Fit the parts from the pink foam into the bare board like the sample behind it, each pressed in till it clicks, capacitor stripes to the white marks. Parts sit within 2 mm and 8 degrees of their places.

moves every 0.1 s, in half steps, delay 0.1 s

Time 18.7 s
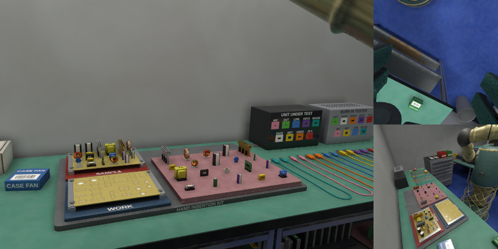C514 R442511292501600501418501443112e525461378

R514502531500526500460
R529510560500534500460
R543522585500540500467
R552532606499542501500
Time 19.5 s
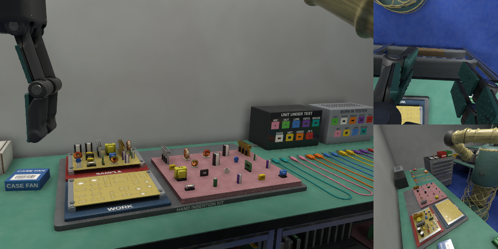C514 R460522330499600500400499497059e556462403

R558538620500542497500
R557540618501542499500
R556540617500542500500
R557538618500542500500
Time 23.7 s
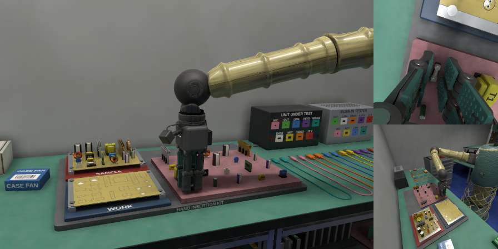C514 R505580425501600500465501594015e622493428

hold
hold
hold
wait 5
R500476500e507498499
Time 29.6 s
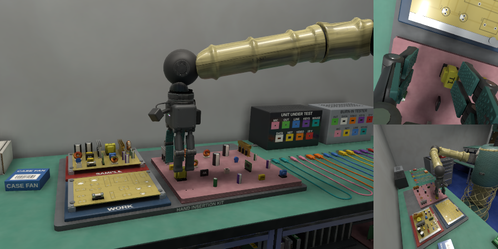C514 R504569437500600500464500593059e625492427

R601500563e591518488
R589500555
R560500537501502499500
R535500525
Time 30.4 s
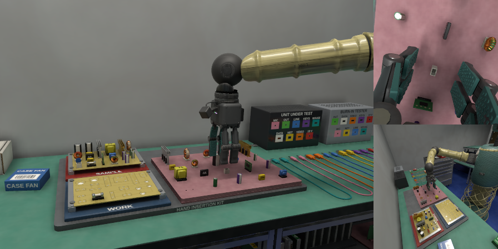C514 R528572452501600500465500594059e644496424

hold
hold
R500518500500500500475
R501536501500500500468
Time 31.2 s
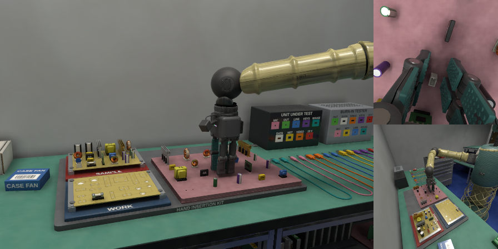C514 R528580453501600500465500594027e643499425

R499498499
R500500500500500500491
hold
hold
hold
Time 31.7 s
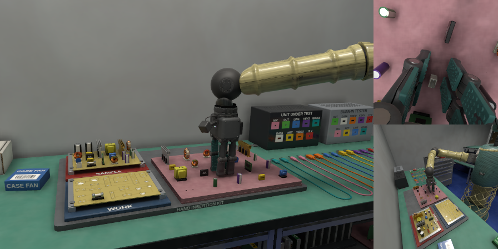C514 R528580453501600500465500594027e643499425

hold
hold
R499500499500500500482
hold
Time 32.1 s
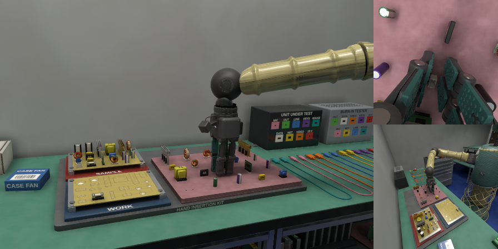C514 R528580453501600500465500594014e643499425

hold
hold
hold
hold
R501476499
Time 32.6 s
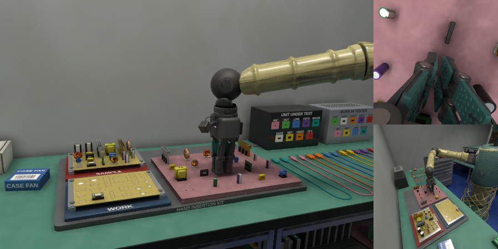C514 R528580453501600500465500594008e643499425

R499454499
R486448491
R470458481
R442476466e454488509
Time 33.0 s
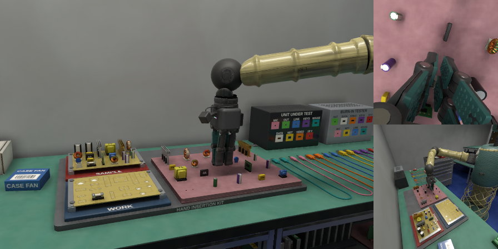C514 R526572451500600500465500594008e641494424

R419492451
R403500442
R395498436
R392500433
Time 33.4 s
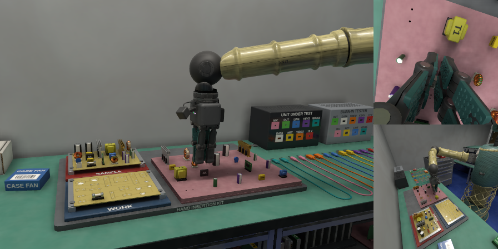C514 R508570441501600500465500594008e623491427

R392500433e399492504
R393500434e398496500
R392500436e397496496
R390498434
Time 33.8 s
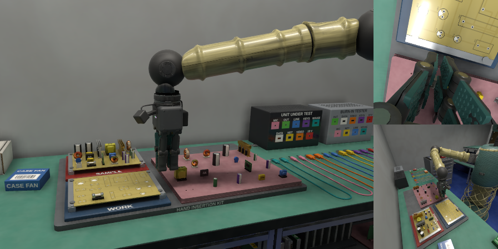C514 R485570426501600500465500594008e599489427

R390500434
R393500434
R395500436
R400500439
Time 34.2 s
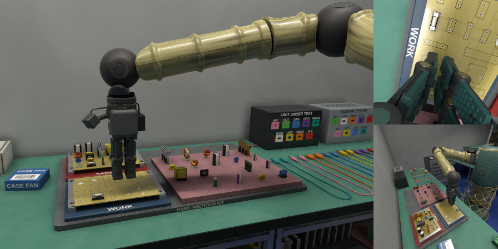C514 R461570412501600500465500594008e575488422

R411500445501498501500
R437506462
R463516477
R485524489
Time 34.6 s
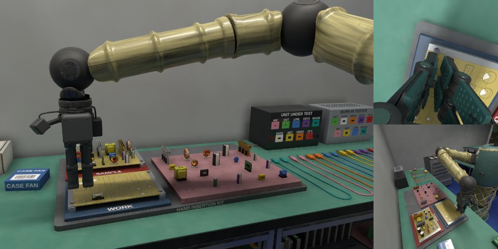C514 R444571401501600501465500593008e560489417

R496526498499500501500
R500516500
hold
hold
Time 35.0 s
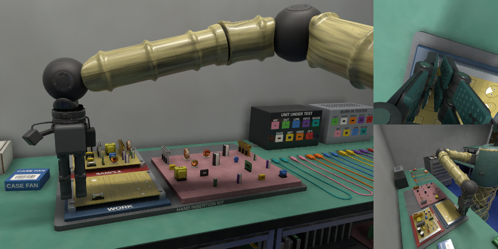C514 R442575401501600500465500593008e559492417

R500502500
R500508500
R500512500
R500512500
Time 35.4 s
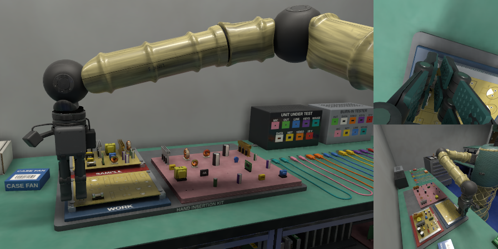C514 R443577401501600500464500593008e559492418

R500512500
R500512500
hold
hold
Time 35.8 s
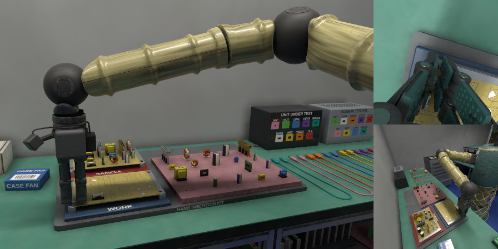C514 R443578401501600500465500593008e559493418

R500514500
R500516500
R500518500
R500520500
hold
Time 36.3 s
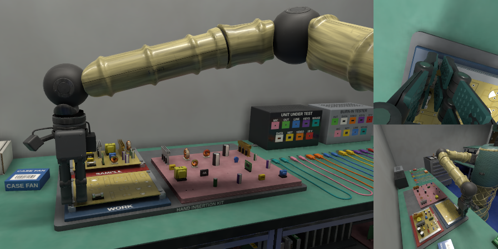C514 R443578401501600501465500594008e558493418

hold
R500510500
R500502500500500500510
R500500500500500500506
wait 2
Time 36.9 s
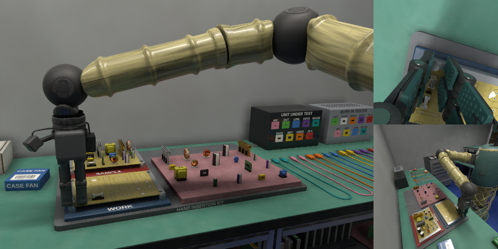C514 R443578401501600500465500593014e558493418

R500494497
R499478499
R501460501500502500500
R512460508500512500500
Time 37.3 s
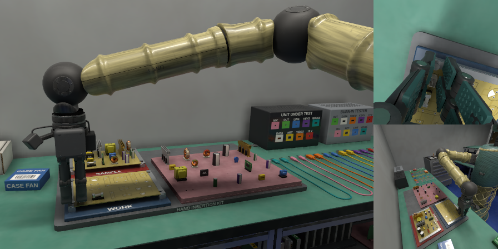C514 R442575401501600500465500594014e559490417

R529472517500522500500
R555488537500530500500e558494520
R579496553499536501520e583494527
R598500565499538501500e599490527
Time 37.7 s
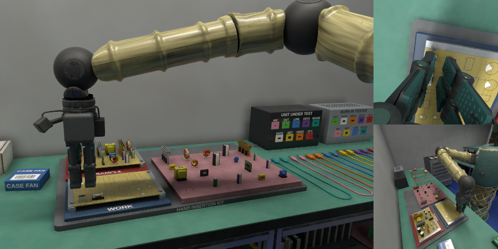C514 R449570405501600501479499598014e566488419

R608498570500538500500e608490525
R609498571499538499500
R612500574499538499500
R612500574501538499500
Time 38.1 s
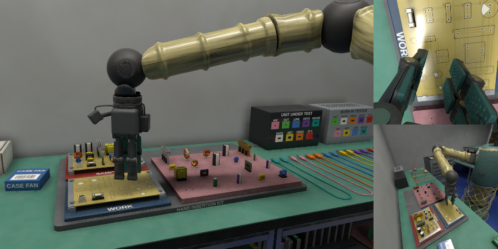C514 R475570422500600500512500599034e596486425

R611500573501536499500
R611498573499536499500
R611500573499538499500e603510499
R611500573500538497500e599512494
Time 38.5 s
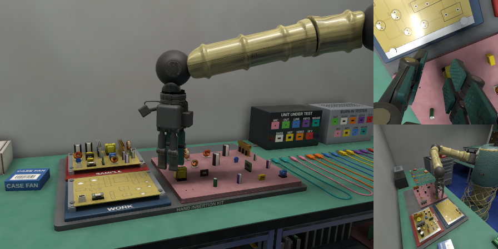C514 R499570438500600500539500592034e620486426

R609500574501538499500e594512491
R609498574501538499500
R611500573500538497500
R608498573500536500500
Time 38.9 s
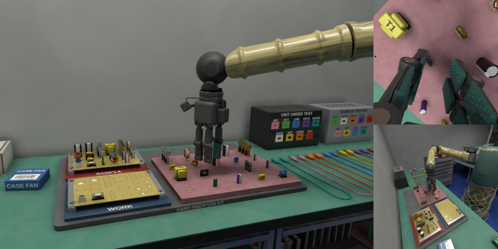C514 R524570455500600500564500577034e640489423

R609498574500536500500
R609498571501538499500
R601500568501538499500e563520481
R583504554500538497500e550520484
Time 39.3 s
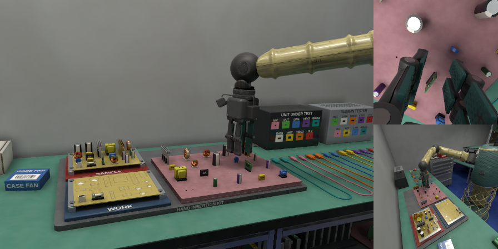C514 R548570471500600500583500556034e657493419

R564508542500536497500
R535516525501524499500
R512520511501512499500
R501514501
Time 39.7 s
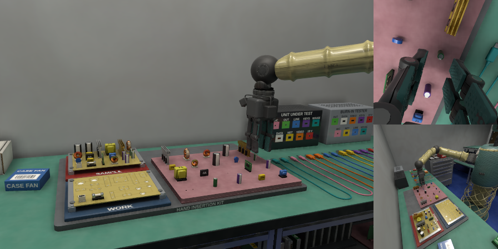C514 R560573479500600500593500536034e662496417

hold
R499498496500500500500
R499498499
R499502499500500500494
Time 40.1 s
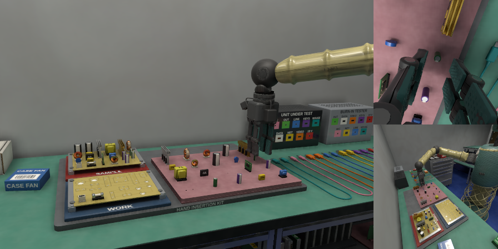C514 R560574479501600500594499535034e662496417

R497518497
R497530497
R497524500
hold
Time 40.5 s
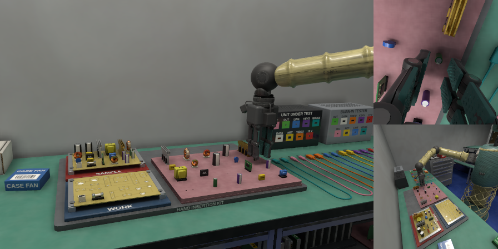C514 R560578479501600500594499535028e661497418

hold
R500498497500500500491
hold
R499500499
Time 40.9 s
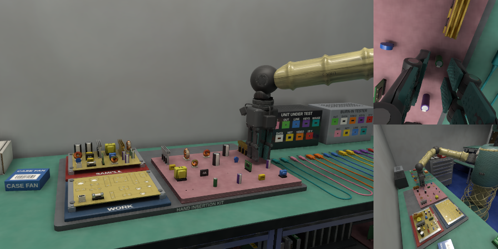C514 R560579479501600500594499535022e661497418

hold
R499498499500500500481
hold
hold
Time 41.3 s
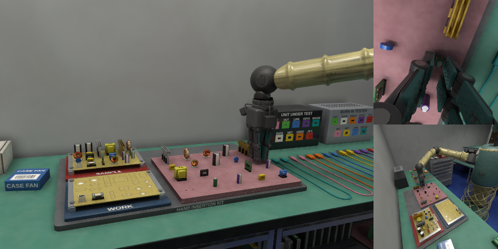C514 R560579479501600500594500535009e661497418

hold
hold
hold
R499476499
R497452497
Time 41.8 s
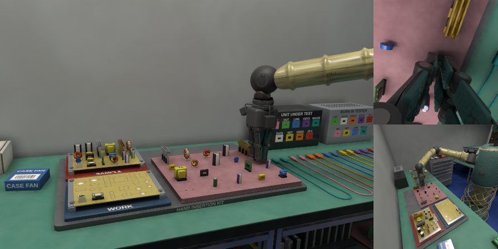C514 R560577479501600500594500535009e661496418

R488442489
R473448479
R446468460
R423488443
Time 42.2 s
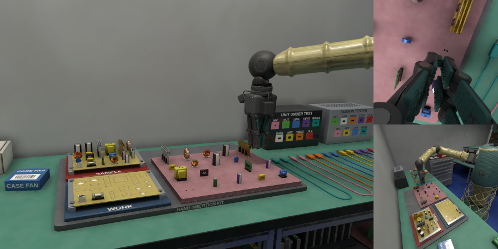C514 R556567476500600500594500535009e660493417

R404498428e445484517
R394498420
R391500417
R391498420
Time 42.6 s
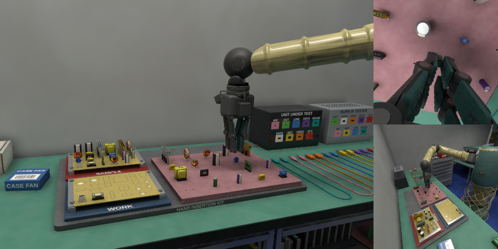C514 R531567458501600500594499535009e644487421

R390498419
R393500419e411482512
R393500419e409484509
R393500419e403484506
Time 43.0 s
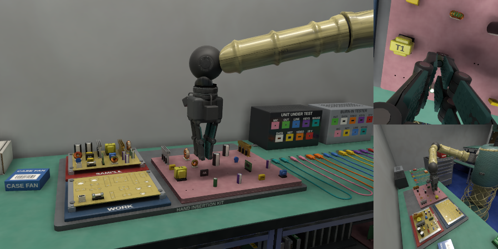C514 R508567440501600500594499535009e624482424

R394498420e402484501
R398500425e402490499
R416512438
R439526453
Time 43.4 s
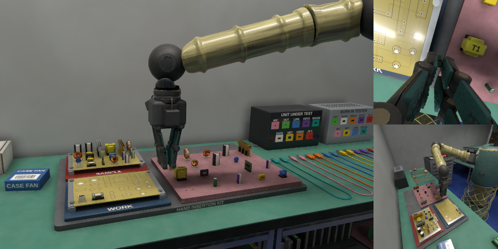C514 R486568424501600501594498535009e602479424

R466532474
R485530489
R497518497
hold
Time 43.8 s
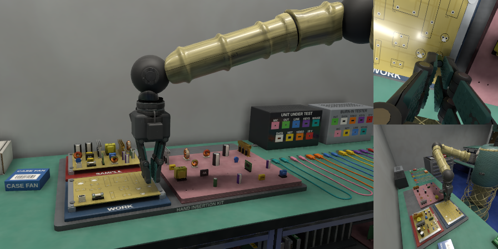C514 R481574420501600500594499535009e597481424

hold
hold
R500502500
R500506500
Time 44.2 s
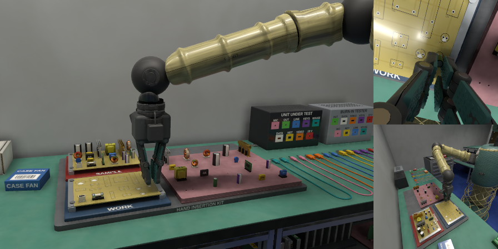C514 R482574420501600500594499535009e597481424

R500510500
R500512500
R500514500
R500514500
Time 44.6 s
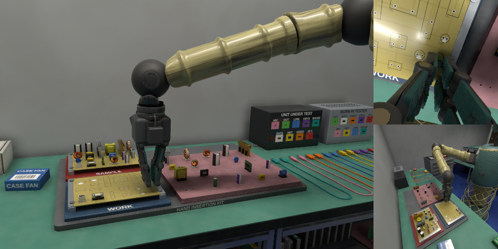C514 R482576420500600501594499535008e597482424

R500514500
hold
hold
R500516500
R500520500
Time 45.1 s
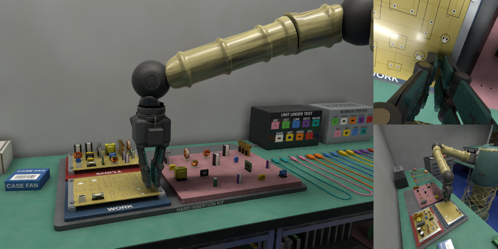C514 R482576420500600501594499535008e596482424

R500520500
hold
hold
R500508500
R500502500499498499510
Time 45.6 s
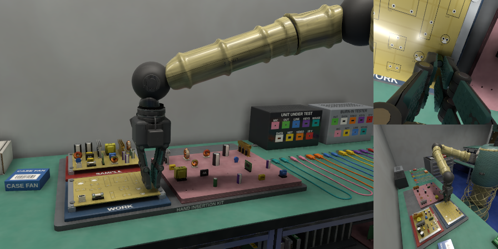C514 R482577420500600501594499535008e596482424

R500500500499500499506
hold
hold
R499496499
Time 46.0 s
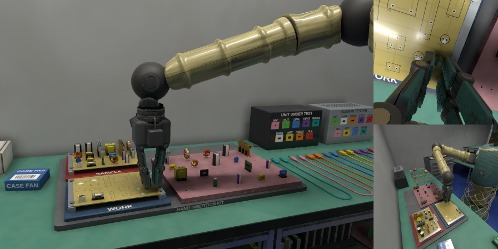C514 R482577420501600500594499535015e596482424

R499480499
R503464500
R514468506500508500500
R530484516500516500500
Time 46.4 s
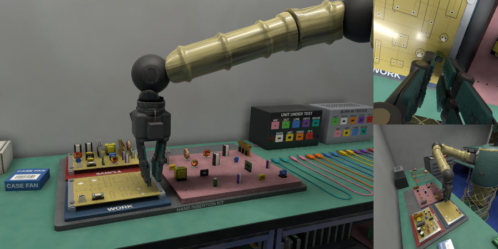C514 R483571421501600501594499533015e598479423

R556496530500522500500
R583498542500526500520
R601498550500526500500e600508502
R607500554500524500500e606514499
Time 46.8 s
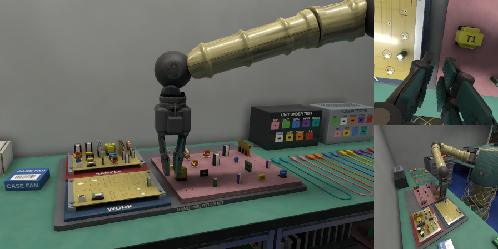C514 R499570429500600501599500515029e615479424

R607500557499524499500e604512493
R609498556499526499500e603512489
R609498556501526499500e600514486
R610500557501526499500e596516481
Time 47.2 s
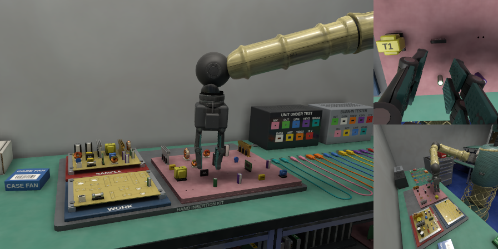C514 R520570441500600500600500498035e633482422

R609502556500526497500e592520480
R606500556499526499500
R606498556500524500500
R606500553501524499500
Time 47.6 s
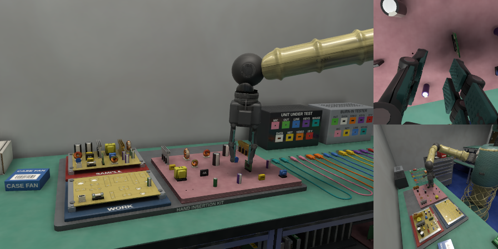C514 R547570455500600500597500477035e659488416

R588500545500526497500
R566502535500524497500
R534508520501518499500
R515514508501510499500
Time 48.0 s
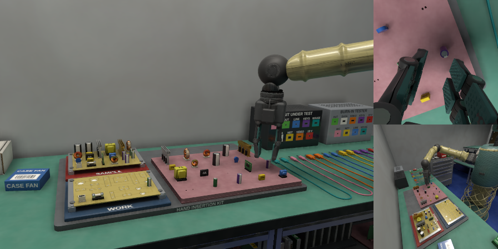C514 R562571463500600500592500460035e670491412

R504510502500504497500
hold
hold
hold
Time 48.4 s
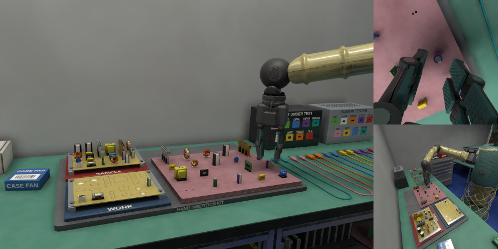C514 R563573463501600500591499458035e669491412

hold
hold
R496498498
hold
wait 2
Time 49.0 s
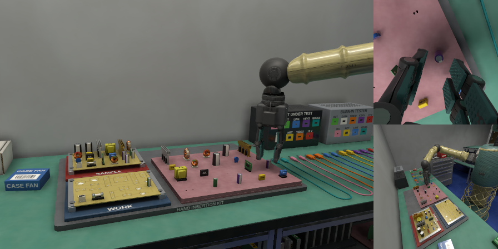C514 R563573463502600500591499458035e669491412

R500518500500500500496
R500534500500500500487
R500526500
hold
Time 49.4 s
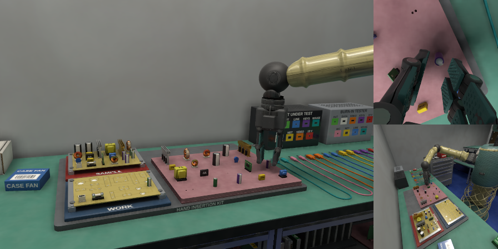C514 R563577463502600500591498458022e668493413

hold
R499498499501500501478
hold
hold
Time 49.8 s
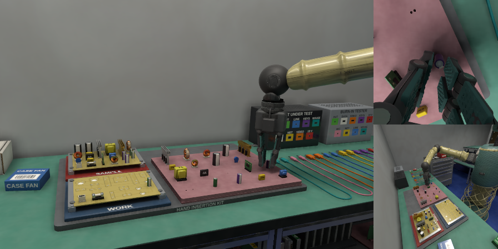C514 R563578463501600500591499458011e669493413

hold
hold
hold
R499476499e503500497
R497452497e502492496
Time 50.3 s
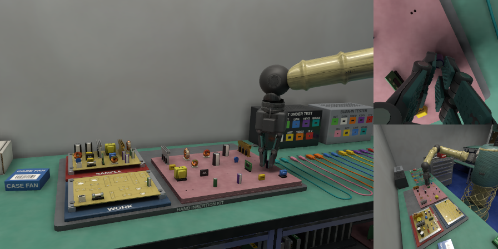C514 R563576463501600500591499458011e669493413

R486436491e496480496
R468436483e484474501
R441460470
R415486458
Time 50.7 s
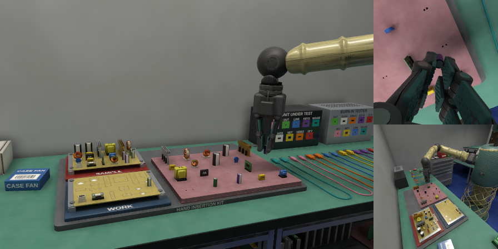C514 R556564459501600500591500458011e665488413

R397500447
R387500442
R386498441
R386498441e401478521
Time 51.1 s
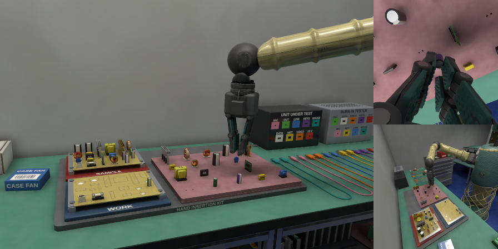C514 R532564447502600501591499459011e646480418

R384500442e400482520
R384500442e393480515
R384498442e393482509
R384498440
